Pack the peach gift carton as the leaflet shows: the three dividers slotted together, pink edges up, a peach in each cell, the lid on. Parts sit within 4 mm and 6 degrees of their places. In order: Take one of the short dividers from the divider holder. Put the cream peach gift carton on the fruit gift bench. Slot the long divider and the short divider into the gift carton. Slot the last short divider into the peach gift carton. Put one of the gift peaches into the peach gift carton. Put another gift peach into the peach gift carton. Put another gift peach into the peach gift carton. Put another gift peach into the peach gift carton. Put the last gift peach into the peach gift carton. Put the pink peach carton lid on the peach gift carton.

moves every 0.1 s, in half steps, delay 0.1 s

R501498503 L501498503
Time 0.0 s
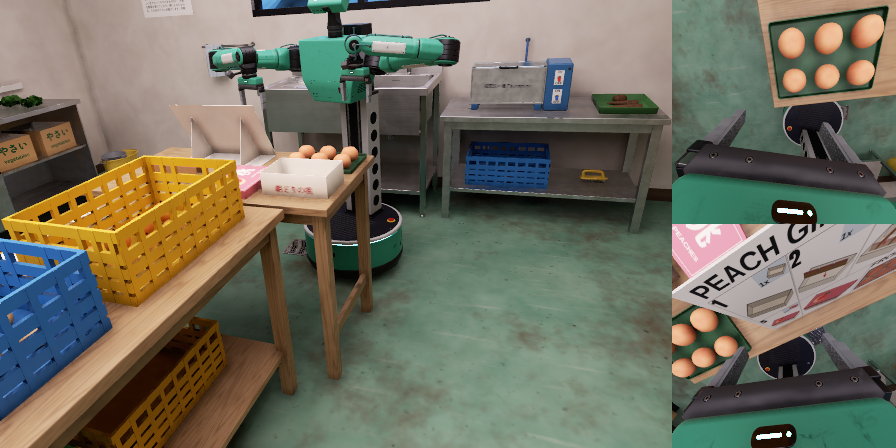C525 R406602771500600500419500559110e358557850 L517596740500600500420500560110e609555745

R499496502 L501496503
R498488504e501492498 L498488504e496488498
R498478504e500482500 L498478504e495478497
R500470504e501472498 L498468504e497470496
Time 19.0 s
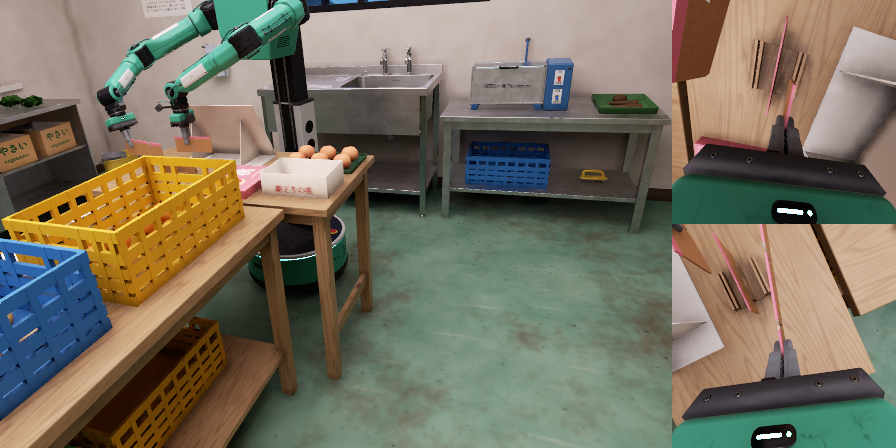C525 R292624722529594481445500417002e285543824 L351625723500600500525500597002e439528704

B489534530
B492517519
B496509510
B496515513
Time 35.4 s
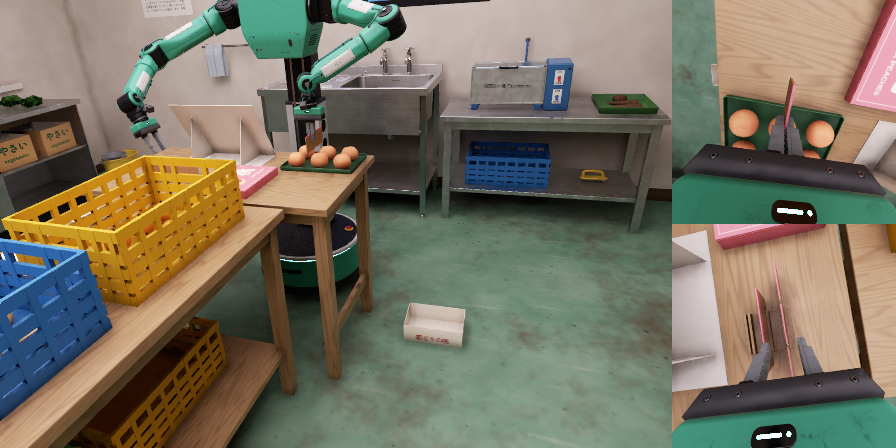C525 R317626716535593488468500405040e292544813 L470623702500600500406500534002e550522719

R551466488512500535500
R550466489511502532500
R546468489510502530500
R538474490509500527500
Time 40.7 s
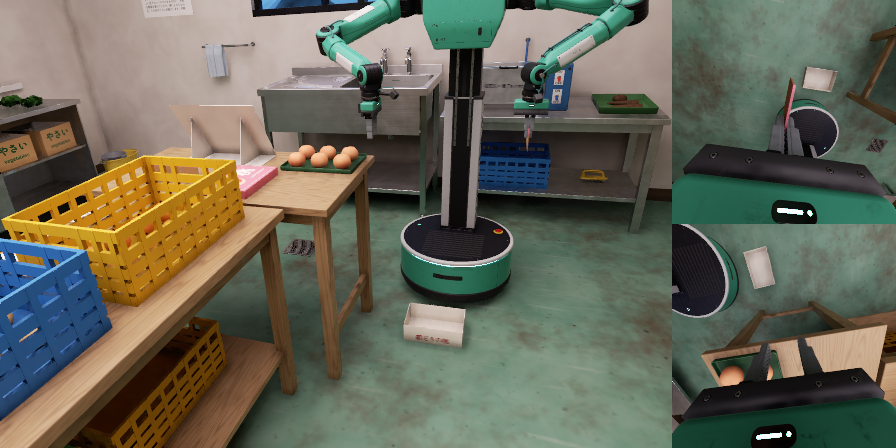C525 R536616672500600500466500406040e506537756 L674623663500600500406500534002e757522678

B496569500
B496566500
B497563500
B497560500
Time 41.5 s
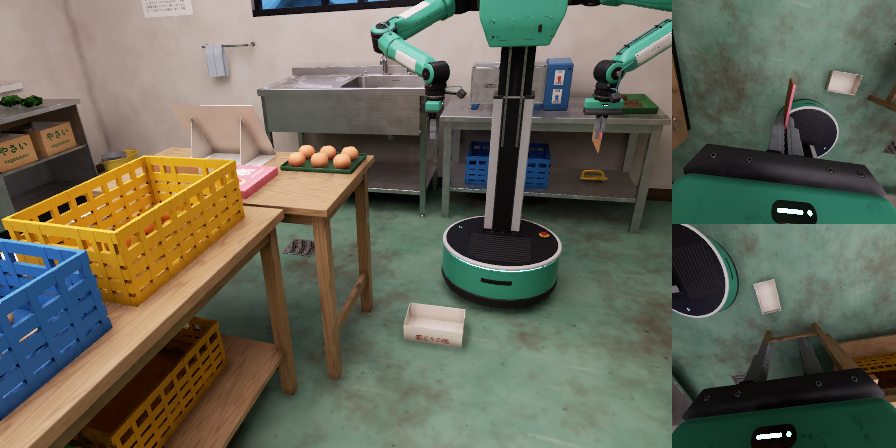C525 R587616657500600500466500406040e555537740 L725623648500600500406500534002e806522663

B498538500
B498532500
B499526500
B499521500
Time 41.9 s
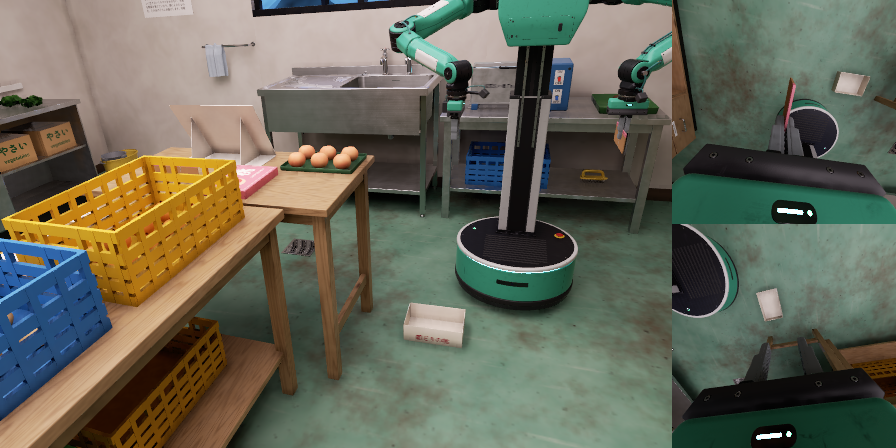C525 R602616652500600500466500406040e569537736 L740623643500600500406500534002e820522659

B499515500
B499509500
hold
hold
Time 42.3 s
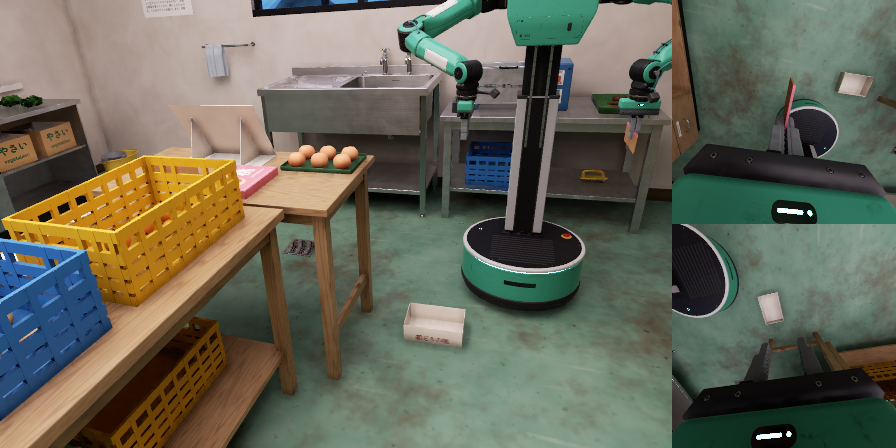C525 R608616651500600500466500406040e573537735 L745623642500600500406500534002e824522658

hold
hold
hold
hold
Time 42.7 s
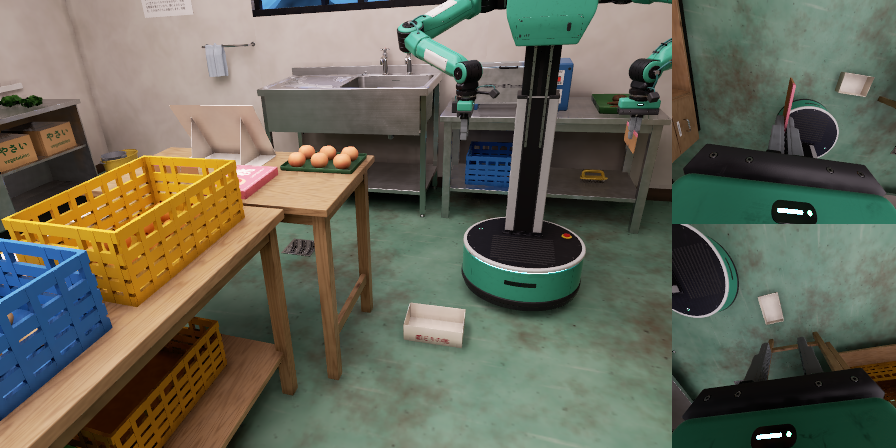C525 R607616651500600500466500406040e573537735 L745623642500600500406500534002e824522658

R501500503 L501500503
R499508502e504512496 L499508502e496510498
R499518502e503522495 L499518502e496522498
R501528503e502530496 L499526502e496530498
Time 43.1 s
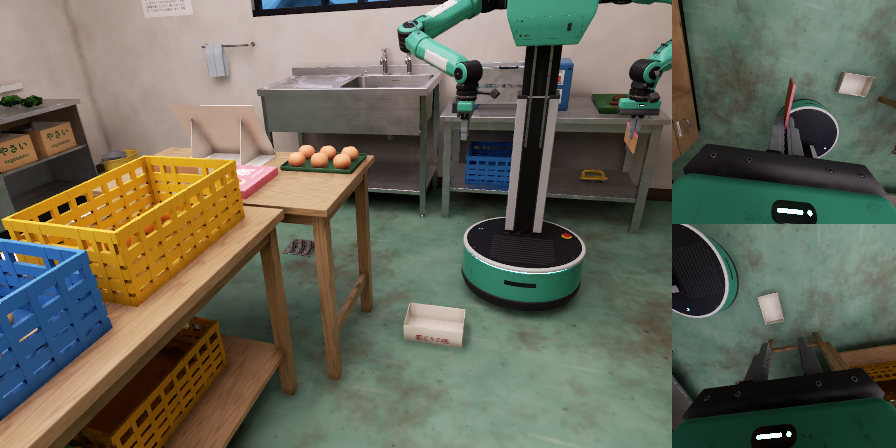C525 R607617651500600500466500406040e573540735 L745625642500600500406500534002e824524658

R501534503e502538496 L501532503e496536498
R501540503e504544497 L501542503e496544498
R501550503e504548496 L501550503e495550497
R499550502e505548494 L499550502e493550496
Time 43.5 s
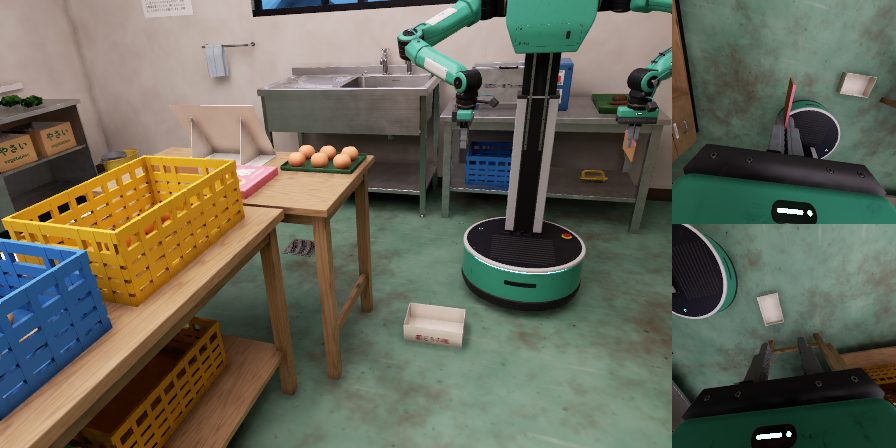C525 R607626651500600500466500406040e573548735 L745633642500600500406500534002e824533658

R499548502e504548496 L499548502e495548497
R501542503e504546496 L499542502e496544498
R501536503e504542497 L501536503e498540499
R501532503e503540495 L501534503e498538499
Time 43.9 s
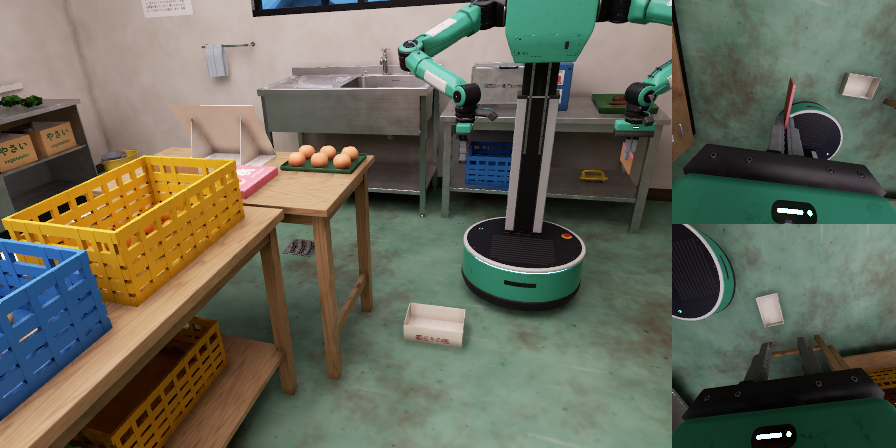C525 R607636651500600500466500406040e573558735 L745644642500600500406500534002e824543658

R501538503e503542495 L501538503e496542498
R499542502e504544496 L501542503e496544498
R500536500e504540496 L499536502e496540498
R502532501e503538495 L499532502e496536498
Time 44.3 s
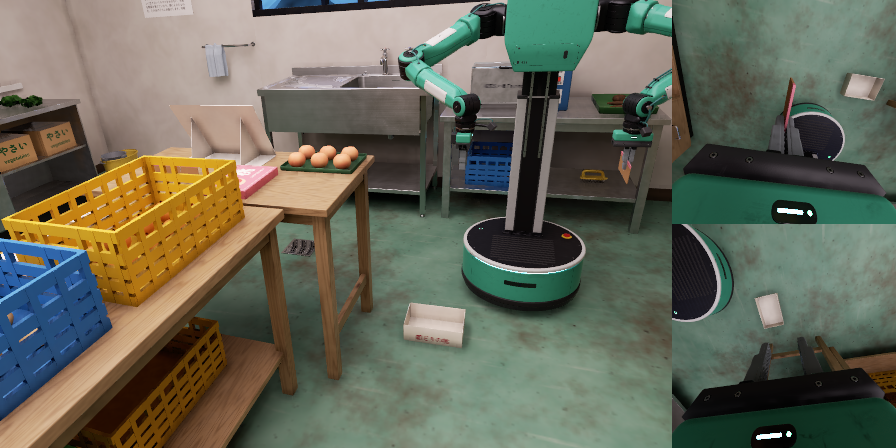C525 R607645651500600500466500406040e573567735 L745653642500600500406500534002e824551658

R501538503e502542496 L501538503e496540498
R498540504e502544496 L501540503e496544498
R499540502e502544496 L500540500e496544498
R502540501e503544495 L500540500e496544498
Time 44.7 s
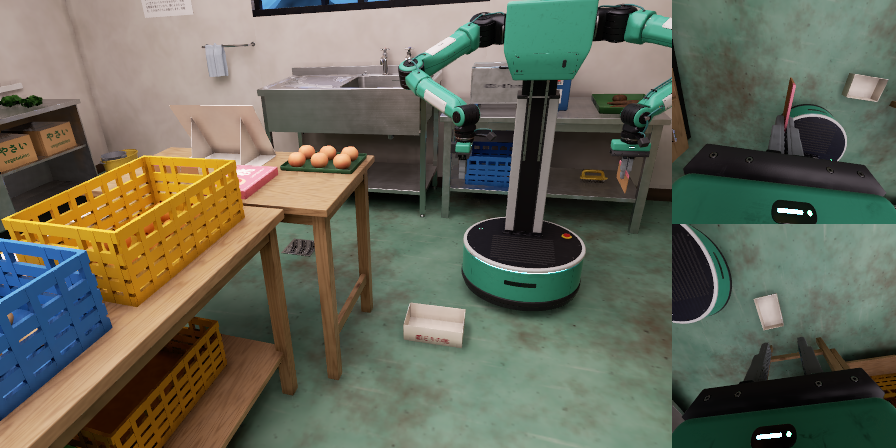C525 R607653651500600500466500406040e573575735 L745661642500600500406500534002e824560657

R501544503e504548496 L501544503e496546498
R501542503e504546497 L501542503e496544498
R501540503e504544497 L499540502e496544498
R499536502e503540495 L499536502e496542498
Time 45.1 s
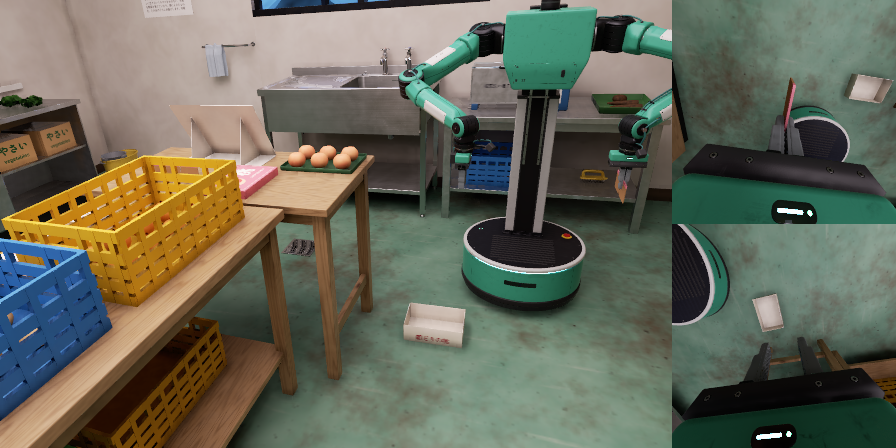C525 R607663651500600500466500406040e573585735 L745670642500600500406500534002e824570657

R499538502e503540495 L501536503e496540498
R499540502e503542495 L501540503e496542498
R501540503e504546497 L499542502e496544498
R502536501e504542497 L500538500e496542498
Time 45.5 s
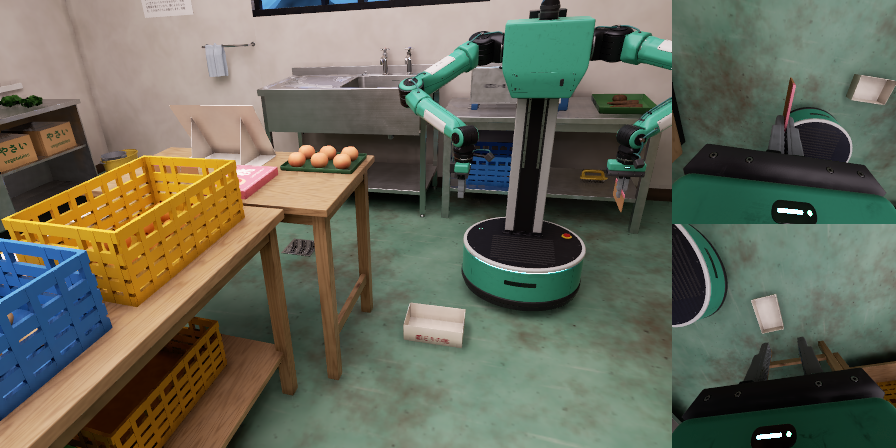C525 R607672651500600500466500406040e573594735 L745679642500600500406500534002e824579657

R502532501e502538496 L502532501e498536499
R499526502e500536496 L501526503e501534498
R499518502e499528497 L499516502e499526502
R499508502 L499506502
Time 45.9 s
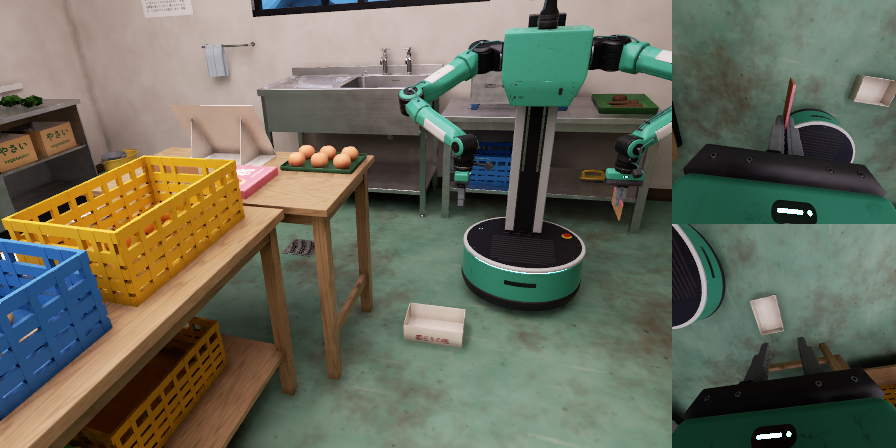C525 R607679651500600500466500406040e573601735 L745686642500600500406500534002e824585658

hold
R501500503
hold
hold
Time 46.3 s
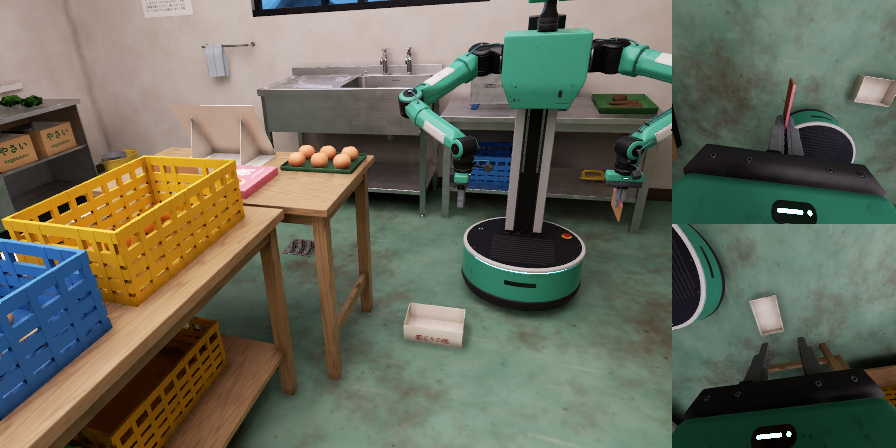C525 R607679651500600500466500406040e573601735 L745687642500600500406500534002e824586658

hold
R501502503 L502502501
R501510503e502512496 L502510501e496512498
R499520502e502524496 L499518502e496522498
R500528500e502532496 L499526502e496532498
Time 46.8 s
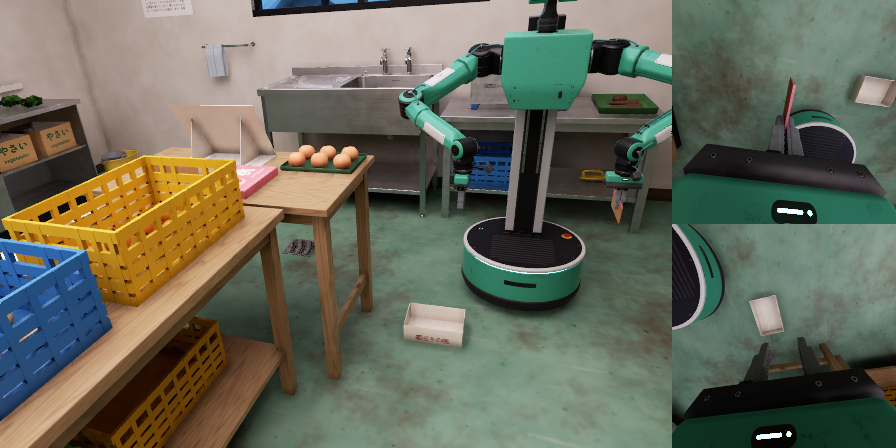C525 R607682651500600500466500406040e573603735 L745689642500600500406500534002e824588658

R500534500e502538496 L499534502e496538498
R501542503e504546497 L501544503e496546498
R501550503e506550496 L500552500e495550497
R499550502e504546496 L500550500e495548497
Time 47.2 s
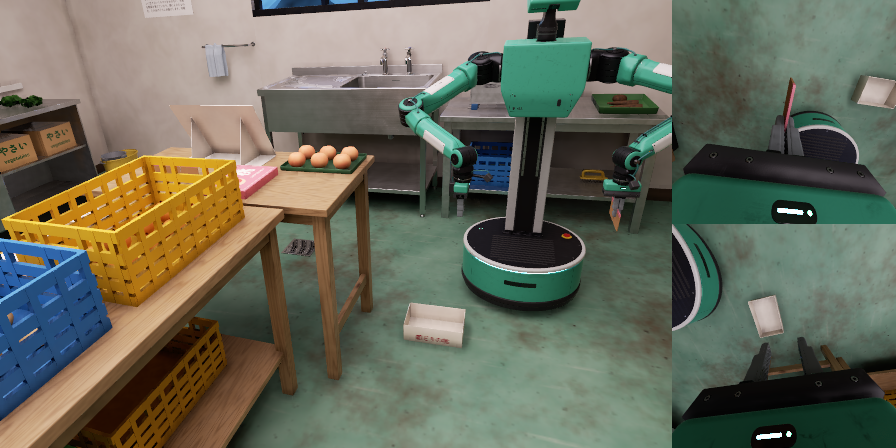C525 R607691651500600500466500406040e573612735 L745699642500600500406500534002e824597657

R500546500e504546496 L499546502e496546498
R500540500e504544497 L501540503e496544498
R501536503e502542496 L501536503e498540499
R501538503e502542496 L501538503e498542499
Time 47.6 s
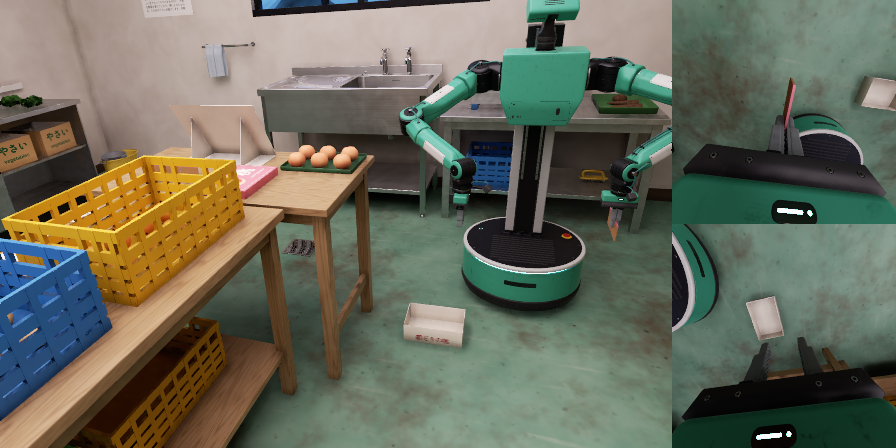C525 R607701651500600500466500406040e573621735 L745708642500600500406500534002e824606657

R499542502e504544497 L499542502e496544498
R499538502e504542497 L500536500e496540498
R500534500e502538496 L500534500e498538499
R502536501e502540496 L501538503e498540499
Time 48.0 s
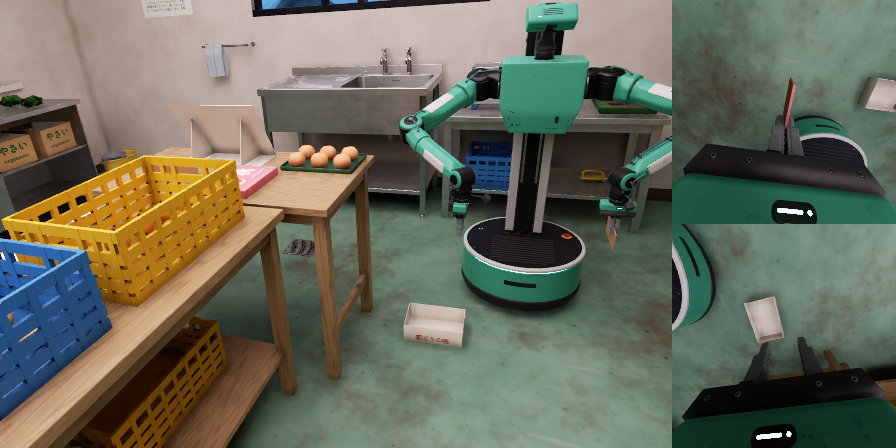C525 R607709651500600500466500406040e573630735 L745717642500600500406500534002e824615657

R501538503e502542496 L501540503e496542498
R501540503e504544497 L500540500e496542498
R499538502e504542497 L500538500e496540498
R500536500e502540496 L499536502e498540499
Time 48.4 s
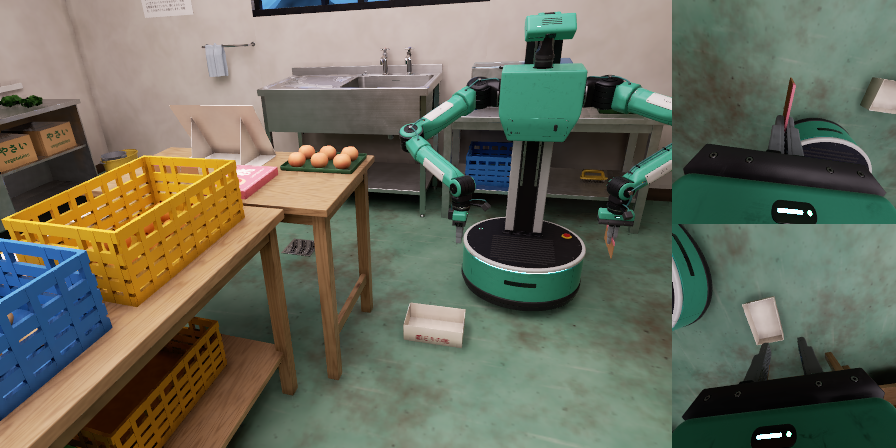C525 R607718651500600500466500406040e574639735 L745726642500600500406500534002e824624657

R500538500e502542496 L501538503e498542499
R499540502e502544496 L501538503e498542499
R501542503e504544497 L500540500e496544498
R501536503e502540496 L500536500e498540499
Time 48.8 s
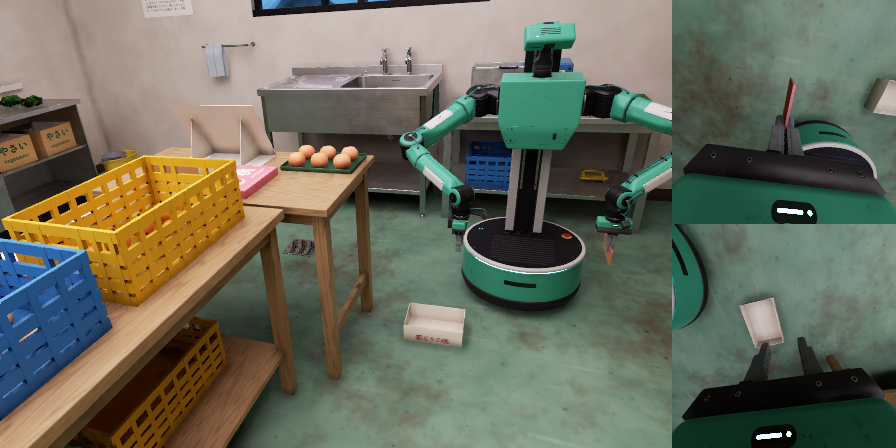C525 R607727651500600500466500406040e573648735 L745734642500600500406500534002e824632657

R502536501e502542496 L499538502e498540499
R500538500e502544496 L501540503e498544499
R499544502e504548497 L500544500e498546499
R499542502e504544497 L500540500e498542499
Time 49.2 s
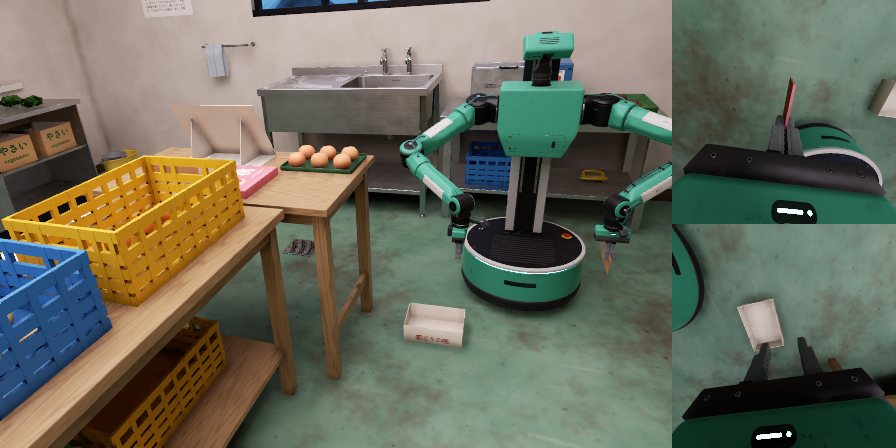C525 R607736651500600500466500406040e573657735 L745743642500600500406500534002e824642657

R499536502e502538496 L499534502e498538499
R500526500e499536497 L501526503e500534500
R502518501e499528497 L502518501e500528500
R502508501e501516498 L500508500
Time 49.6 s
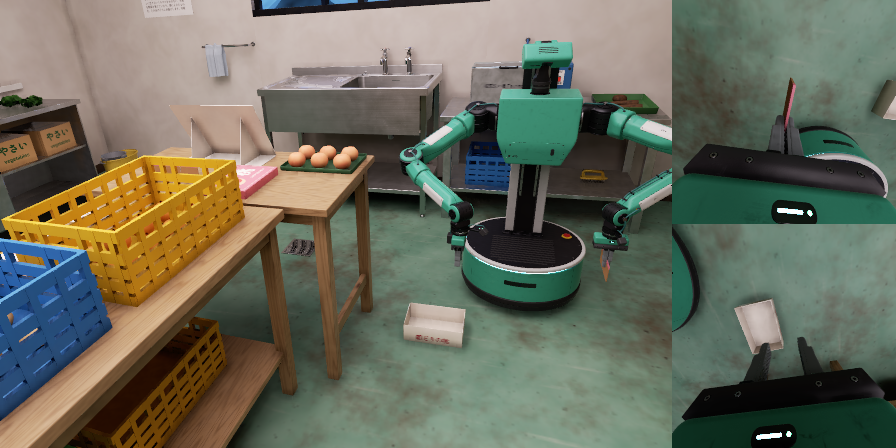C525 R607742651500600500466500406040e573664735 L745750642500600500406500534002e824649658

hold
hold
hold
hold
R500502504
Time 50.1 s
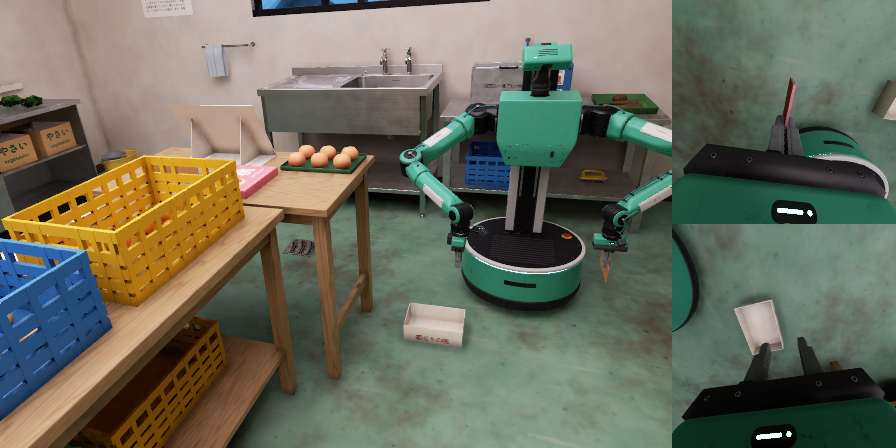C525 R607743651500600500466500406040e573664735 L745750642500600500406500534002e824649658

R498514513
R497530523
R496552538
R494568553500498500500
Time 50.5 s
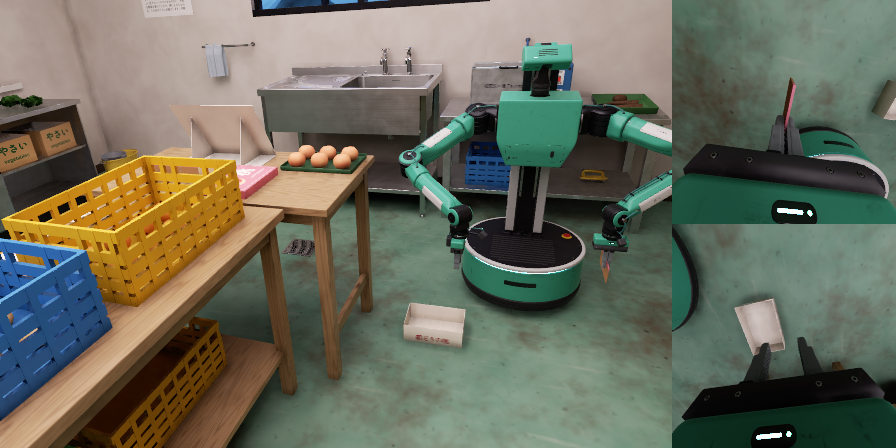C525 R607749656500600500466500406040e572667738 L745750642500600500406500534002e824649658

R494580562
R495584563
R495586564
R495584564500498500500
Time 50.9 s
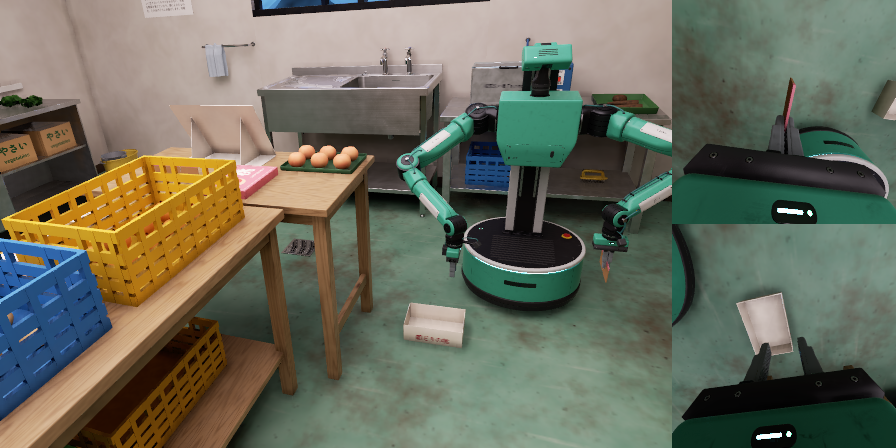C525 R606767669500600500467500405040e571674747 L745750642500600500406500534002e824649658

R493584564e501526530
R493584564e502526528
R495584564e506530528
R494586566500498500500e508532529
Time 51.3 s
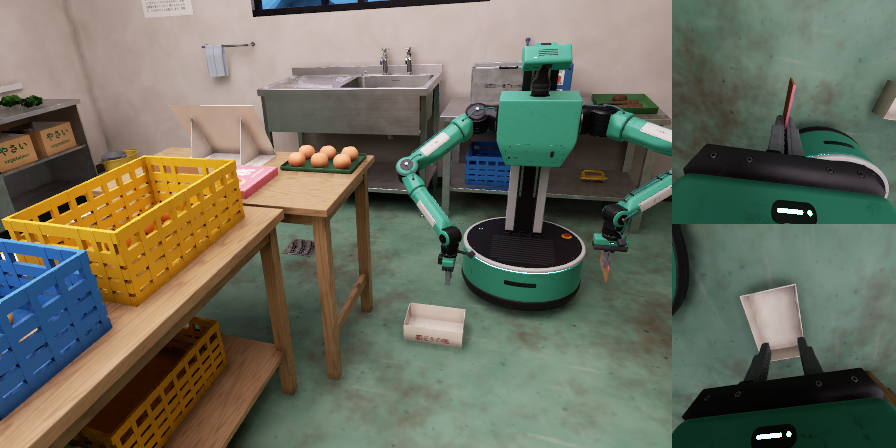C525 R605786682500600500468500405040e572680753 L745750642500600500406500534002e824649658

R493584564e510532525
R495584564
R495584563499498502500
R495584564
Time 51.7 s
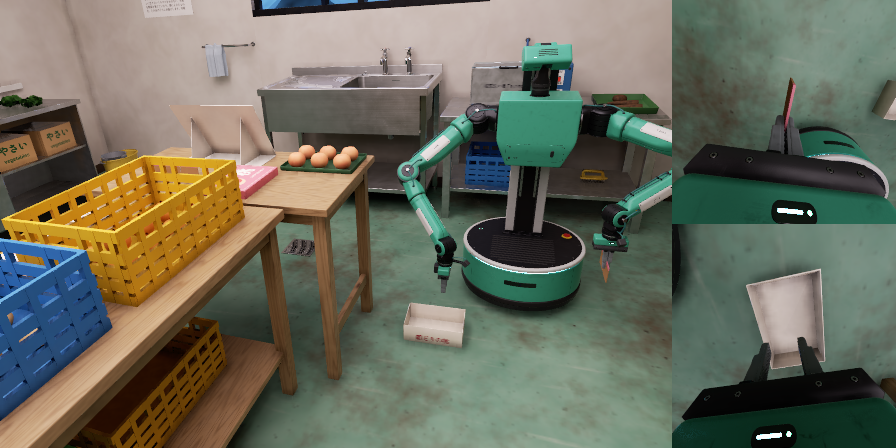C525 R603805696500600500469500405040e574687759 L745750642500600500406500534002e824649658

R493584564
R494580562
R495570554498498499500e520530510
R496556543
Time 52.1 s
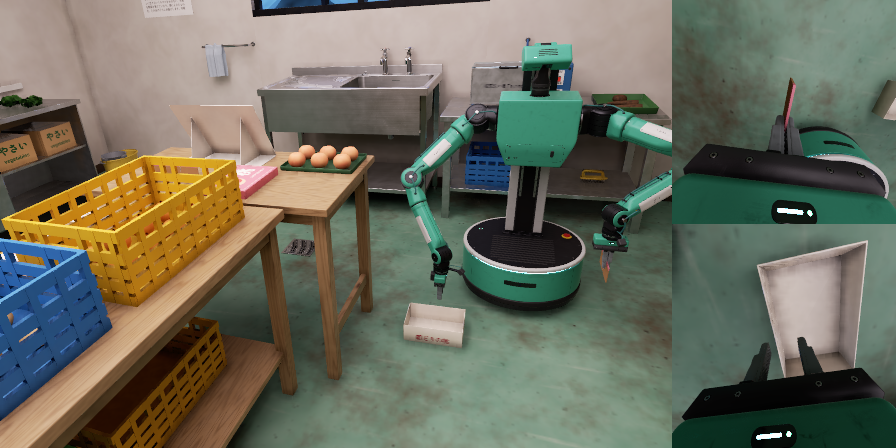C525 R602822709500600500470500405040e579695763 L745750642500600500406500534002e824649658

R497538528
R497522519
R498510508
hold
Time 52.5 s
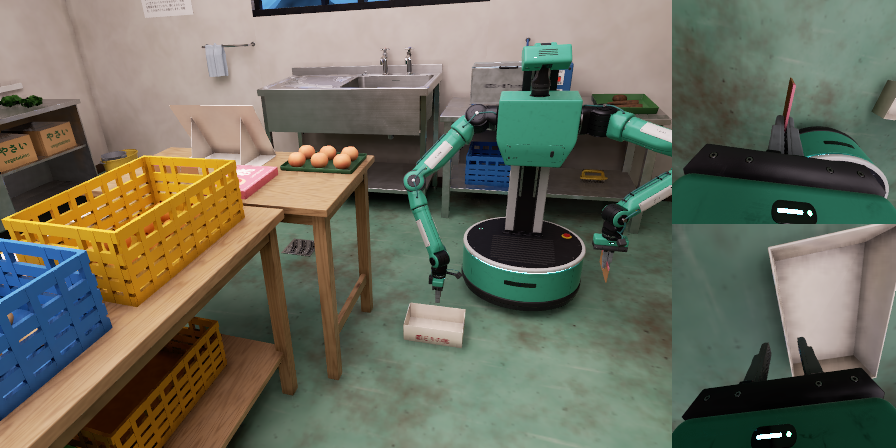C525 R602829713500600500470500404040e581698764 L745750642500600500406500534002e824649657

hold
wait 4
R501496498
hold
R503498499
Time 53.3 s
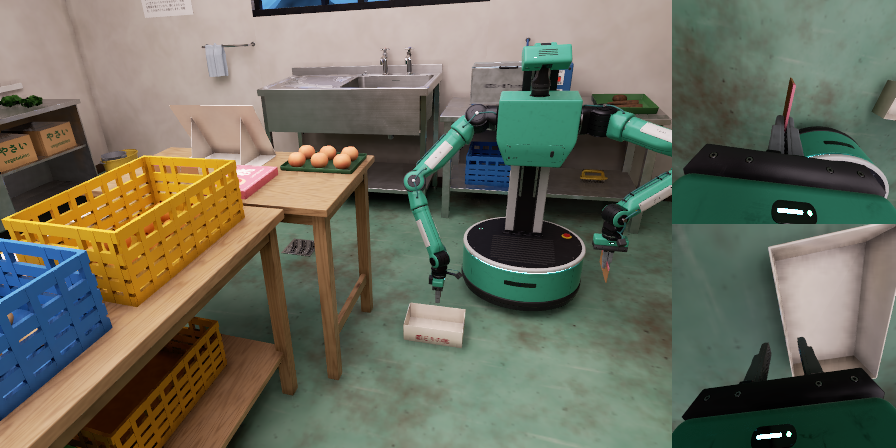C525 R602828713500600500470500404040e581698764 L745750642500600500406500534002e824649658

hold
hold
R498512499
R498526499
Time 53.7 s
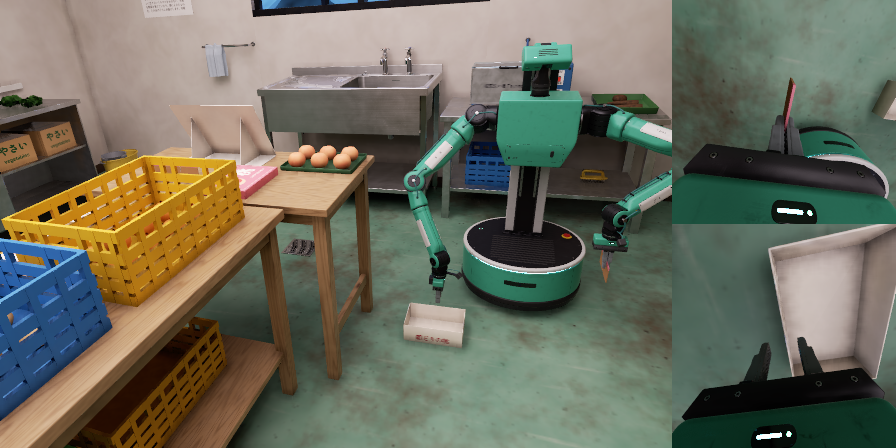C525 R602829713500600500471500404040e581699763 L745750642500600500406500534002e824649658

R498540499
R496550498502502501500
R498552499
R499548497
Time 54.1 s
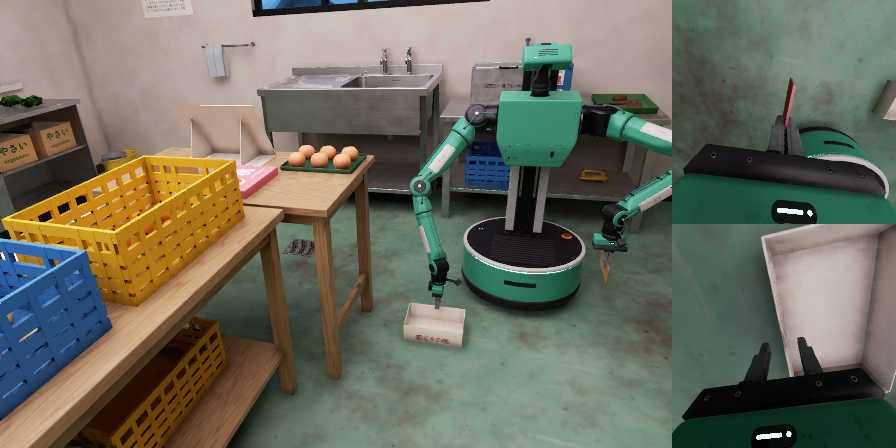C525 R602840712500600501470501405040e589705760 L745750642500600500406500534002e824649658

R500546500
R500542500
R499532502
R500520500
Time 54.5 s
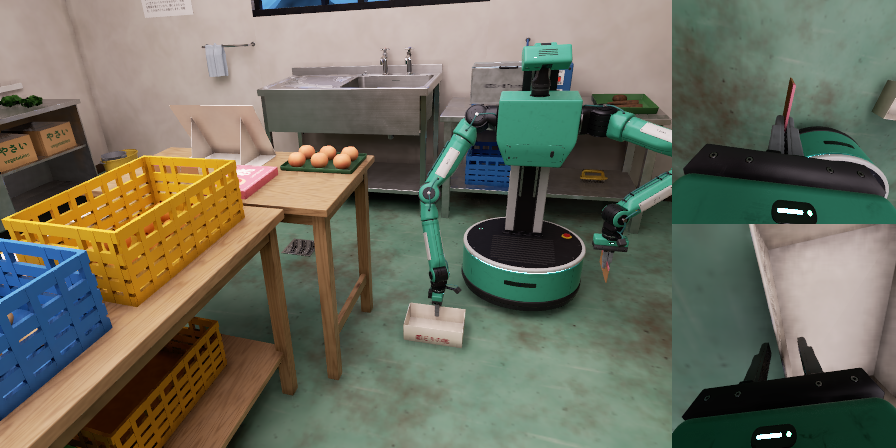C525 R601849713500600501470501405040e599712757 L745750642500600500406500534002e824649658

R501508498
R500502500
hold
R502498501498500499460
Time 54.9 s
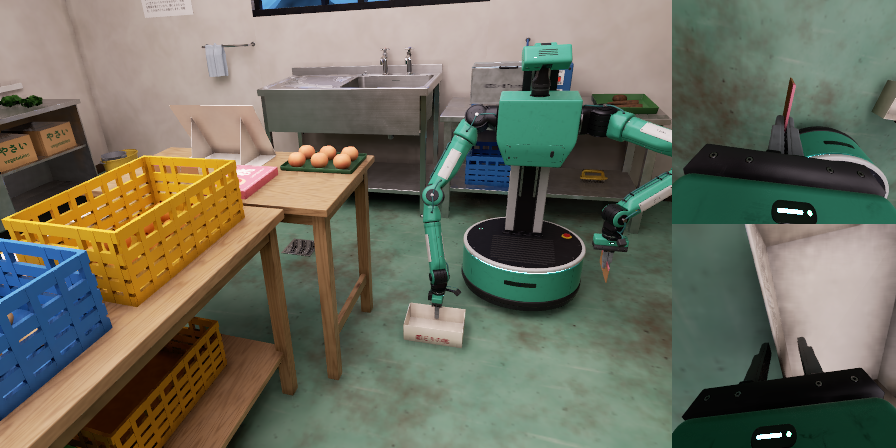C525 R601850712500600501470501405040e601713756 L745750642500600500406500534002e824649658

hold
hold
hold
hold
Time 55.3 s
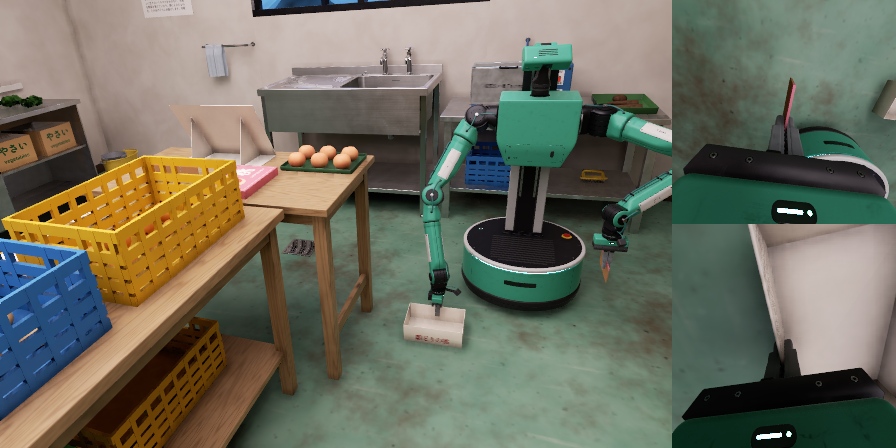C525 R602850712500600500470500405003e601713757 L745750642500600500406500534002e824649658

hold
R500488500
R500474500
R498460499500500500500e456468503
R500450500
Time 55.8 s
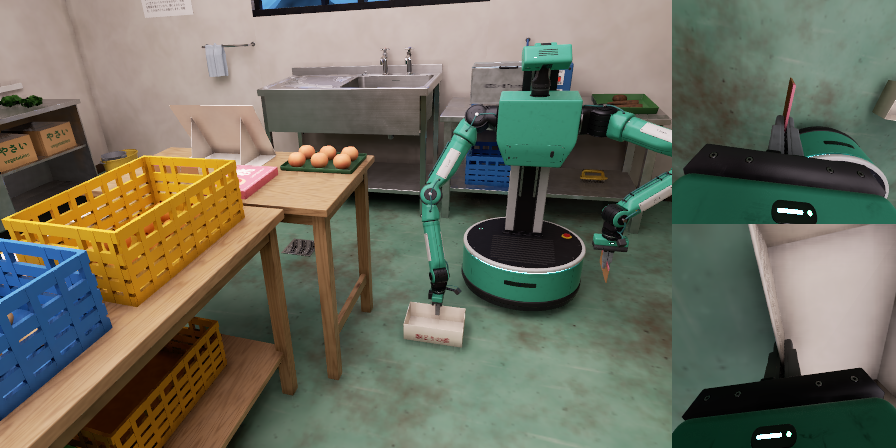C525 R602847713500600500470500405003e595709758 L745750642500600500406500534002e824649658

R500448500
R500454500
R500466500
R498478499
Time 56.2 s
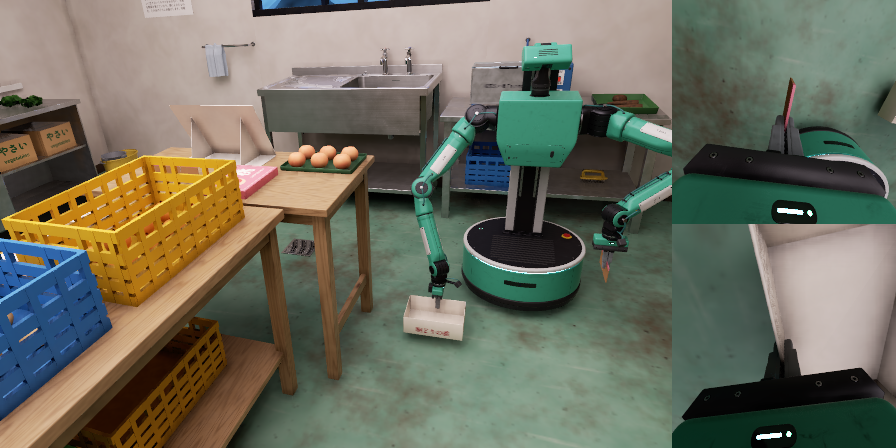C525 R602837713500600501470501405003e587703760 L745750642500600500406500534002e824649658

R500488500
R500494500
hold
hold
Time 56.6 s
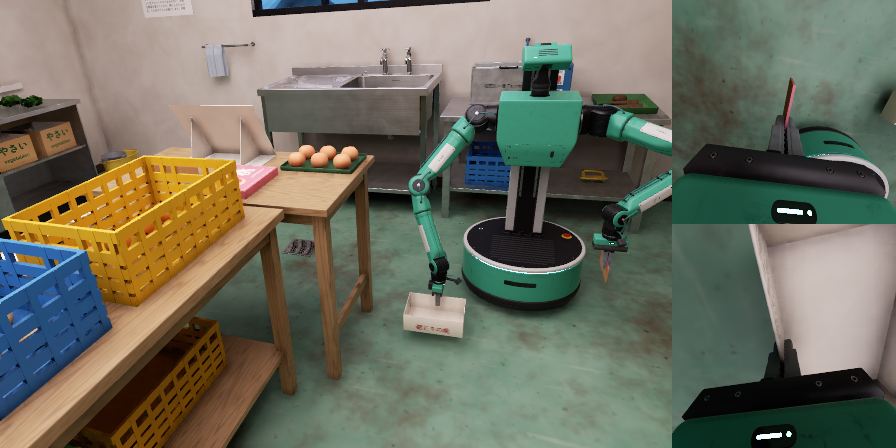C525 R602835713500600501470501405003e586702761 L745750642500600500406500534002e824649657

hold
R500480500497500501500
R501460498
R502438492
R507424486
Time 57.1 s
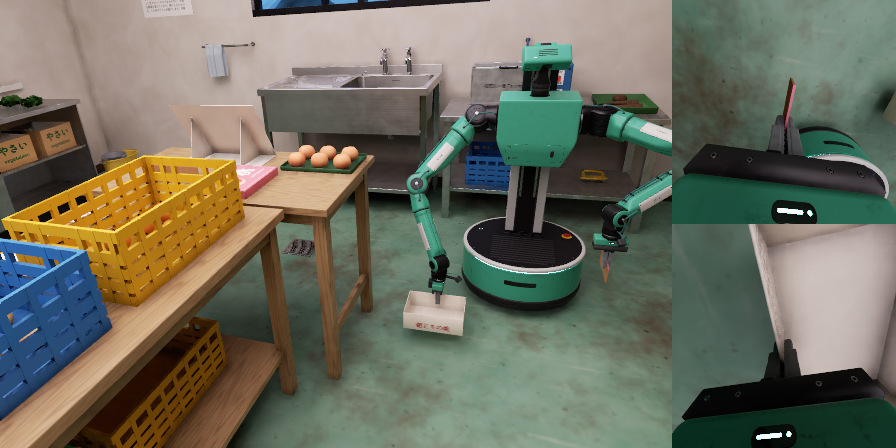C525 R602830712500600500470500405003e581698763 L745750642500600500406500534002e824649657

R512418472e466456496
R515422461
R520428447500502500500
R524434438
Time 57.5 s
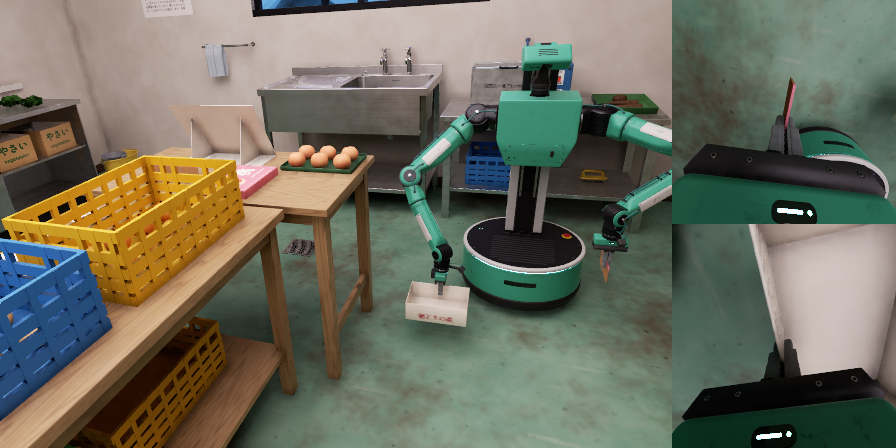C525 R604813705500600500470500405003e575690762 L745750642500600500406500534002e824649657

R528438431
R529440429
R529440429
R530440428497502501500e509486451
